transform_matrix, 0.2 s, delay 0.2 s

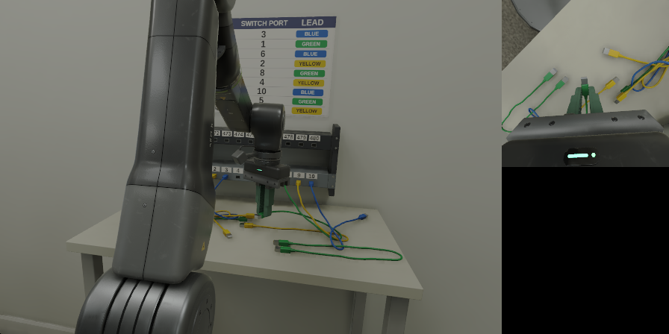R 495 93 872, 0 2 -100, 22 98 2, 13. Base. Camera -145 -244 1144, 84 50 -22, 51 -86 3
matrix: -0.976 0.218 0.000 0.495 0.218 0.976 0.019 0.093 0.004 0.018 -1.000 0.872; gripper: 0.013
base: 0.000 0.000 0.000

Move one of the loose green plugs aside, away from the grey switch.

matrix: -0.995 0.095 -0.002 0.484 0.095 0.995 0.001 0.085 0.002 0.001 -1.000 0.824; gripper: 0.000
